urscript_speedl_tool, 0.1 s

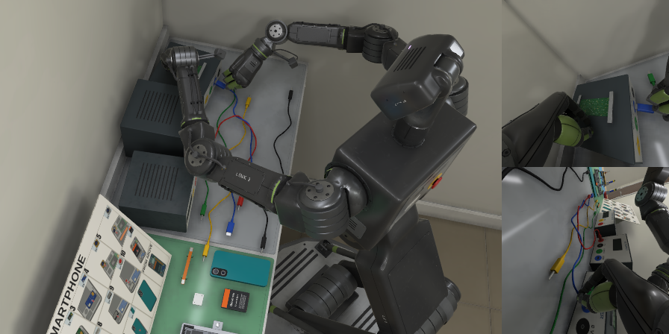R 42 1305 1126, -58 80 15, -30 -4 -95, 0, tips 16 38 125, 17 47 124, 6 44 68, -10 41 60, -22 41 55. L -98 1248 1108, 0 100 5, 30 5 -95, 0, tips 15 -37 125, 16 -57 126, 6 -44 75, -10 -40 66, -21 -39 59. Base. Camera 1345, 7 84 54, 100 -8 0

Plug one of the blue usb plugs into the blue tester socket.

speedl(in_tool([0.000, 0.000, 0.000, 0.00, 0.00, 0.00]), a=5) # right
rq_move(255) # right
set_thumb([-0.003, -0.010, 0.005]) # right
set_index([-0.001, 0.011, 0.003]) # right
set_middle([0.000, 0.000, 0.000]) # right
set_ring([0.000, 0.000, 0.000]) # right
set_little([0.000, 0.000, 0.000]) # right
speedl(in_tool([0.000, 0.000, 0.000, 0.00, 0.00, 0.00]), a=5) # left
rq_move(255) # left
set_thumb([0.000, 0.000, 0.000]) # left
set_index([0.000, 0.000, 0.000]) # left
set_middle([0.000, 0.000, 0.000]) # left
set_ring([0.000, 0.000, 0.000]) # left
set_little([0.000, 0.000, 0.000]) # left
set_base([0.000, 0.000, 0.00])
